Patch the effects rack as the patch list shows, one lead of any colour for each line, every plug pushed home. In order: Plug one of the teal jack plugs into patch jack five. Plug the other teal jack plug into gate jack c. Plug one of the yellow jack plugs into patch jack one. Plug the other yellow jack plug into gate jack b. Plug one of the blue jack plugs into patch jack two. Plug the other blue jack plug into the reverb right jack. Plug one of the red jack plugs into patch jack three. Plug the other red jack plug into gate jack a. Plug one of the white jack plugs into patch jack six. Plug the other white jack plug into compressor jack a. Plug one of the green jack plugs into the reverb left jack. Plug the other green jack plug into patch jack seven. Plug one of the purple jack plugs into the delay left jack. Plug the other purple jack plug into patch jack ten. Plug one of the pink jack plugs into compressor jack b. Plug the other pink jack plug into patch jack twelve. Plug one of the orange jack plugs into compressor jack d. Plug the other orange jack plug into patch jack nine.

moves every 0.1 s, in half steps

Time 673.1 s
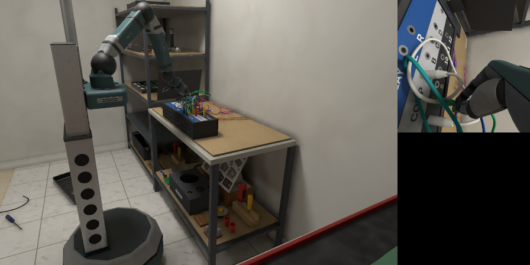C521 R490596659559581497514493599000t514539625i516554626m506544568e435472606

R502532492497502503500t503527488i505472487m500500497
R502534492t502522491i504477490m500501498
R501534494497500503500t502517494i503482493m500501500
R499532496t501511497i502487496m500500502
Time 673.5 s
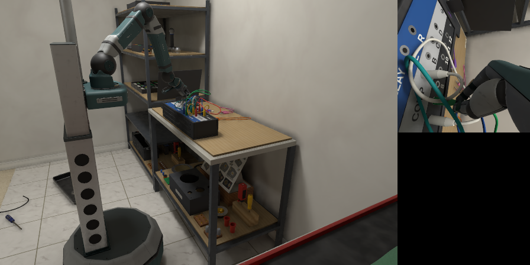C521 R490596659559581498514493599000t514540625i516555627m506544565e435473606

R503532497t502509497i502488496m500499503
R507530497m500499503
Ri503485496m500500503
Rt506508498i503484495
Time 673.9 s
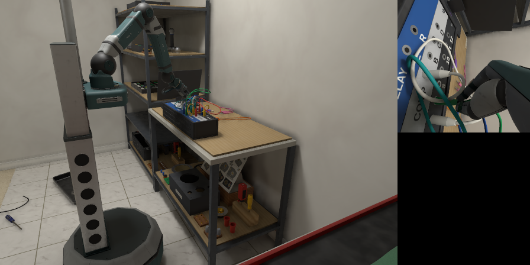C521 R490597658559581497514493599000t511543623i516557627m506544569e436473607

R507526497t506509498i503482494
Rt505510497i502483494
Rt506512497i503482494m500500499
Rt506513496i503482494
R503520495t506514495i503481493
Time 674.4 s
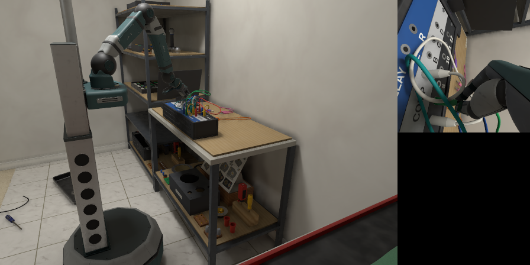C521 R491597659559581497514493599000t511542624i518555627m506544569e436473607

R500512498t506515495i502480492
R500506498t506514496i503480493
R502506498t506505498i502489496m500500502
R500506498t505494500i500501498m500500504
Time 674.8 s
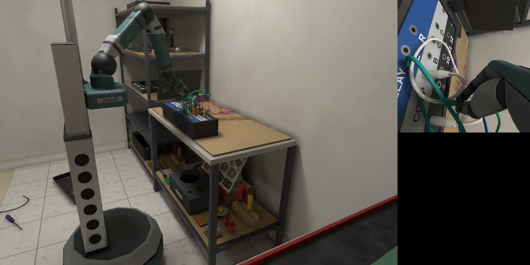C521 R490597659558581497514494599000t510542624i516555627m506544569e435473606

Rt505489500i499508499m500500505
Rt506489501i499509499m500500504
Rt505491501i499508498m500500503
Rt502497500i500503499m500500502
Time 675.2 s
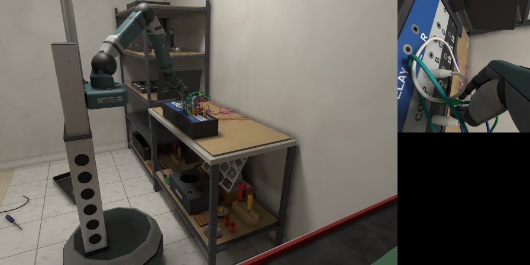C521 R490598658558582497514494599008t516531624i515563625m506544574e436473607

Rt499500500i500500501
Rt499501500i500499501
Rt499501500
hold
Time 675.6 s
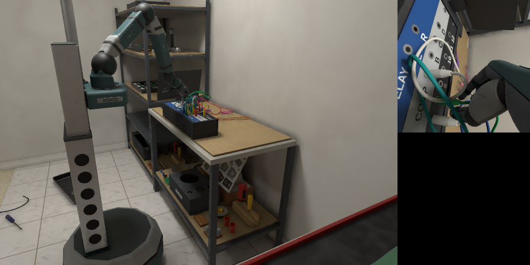C521 R490598658558582496514494599008t515530624i515563626m506544575e436473607

hold
hold
R496476501t500497500i500503500
R487448501500498500500
R481428502500496500500
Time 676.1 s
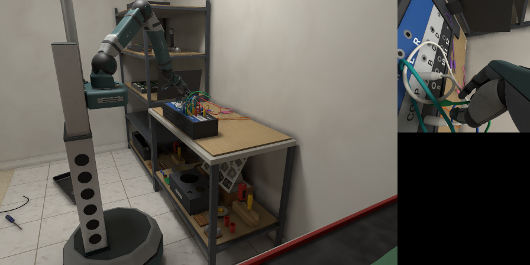C521 R489591659558582497513494599011t515528624i516565625m506544575e433469604

R477426501m500500499
R466426507502496502500
R448426511503494505500
R428434521505492507500
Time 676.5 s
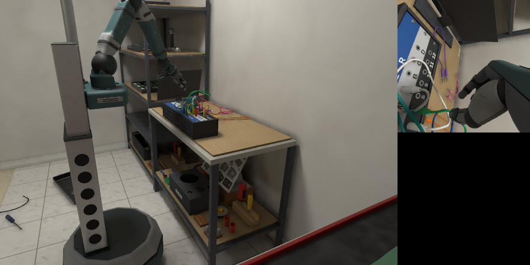C521 R482578660557582500510493599012t515528624i516565625m506544575e422459596

R415448533505494513500
R420464557503496523500
R429474581499502533500
R442482600494508540500
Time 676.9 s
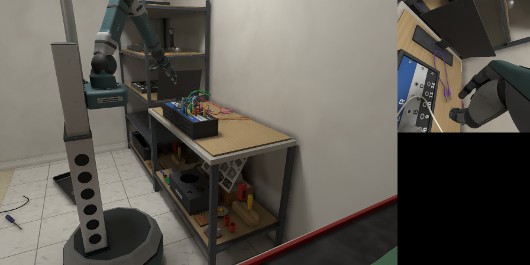C521 R464569673541591502510494599012t515528624i516565625m506544575e413455593

R450488602492510539500
R467494569493508525500
hold
hold
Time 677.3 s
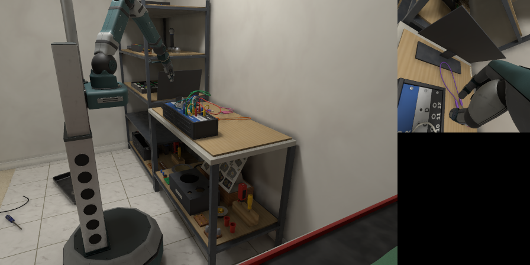C521 R459568684527596496515500599012t515528624i516565625m506544575e413457599

hold
hold
R500500502
R500500502
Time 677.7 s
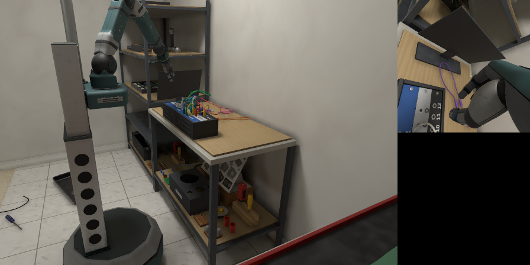C521 R458568684527596496515500599012t515528624i516565625m506544575e413457599

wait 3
R500500500
hold
Rt500498500i499503500
Rt500490502i499512502
Rt500477502i499526501
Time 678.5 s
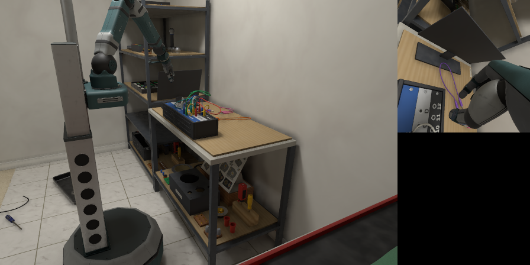C521 R458568684527596496515500599016t515525625i515569626m506544575e413458599

Rt500467499i500532499
Rt500469497i501528496
hold
hold
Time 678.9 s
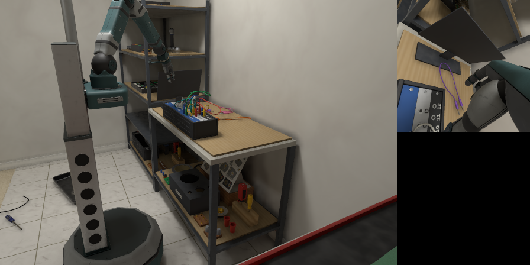C521 R458568684527596496515500599068t515490624i515603624m506544575e413458599

hold
Ri500501500
R502500500t500503501i499495502
R529512518505512505500t500512501i499481497
R565526540510524510500t500511501i500482497
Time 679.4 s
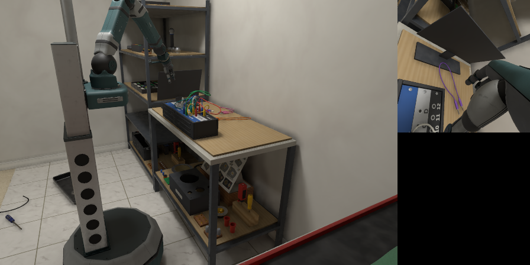C521 R460569685526597497517499598065t515491624i515598625m506544575e414459601

R588538556511532515500t500512500i500487493
R594540559513532515500t500509496i501488485
R592538559516532514500t500511490i501489487
R592536557516532514500t501513483i502490490
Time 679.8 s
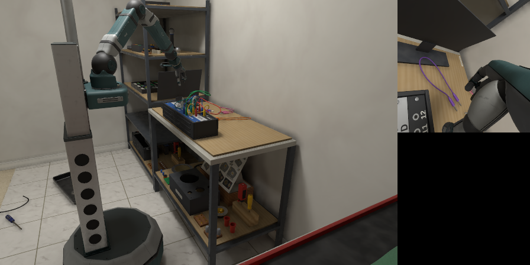C521 R478577697515599500539494592039t515507621i516577610m506544575e425470612

R593538555514530513500i502491497
R595538555514528513500t501511491i501495500
R591538552514528511500t501510496i500495500
R590536550514526511500t501510499i500495500
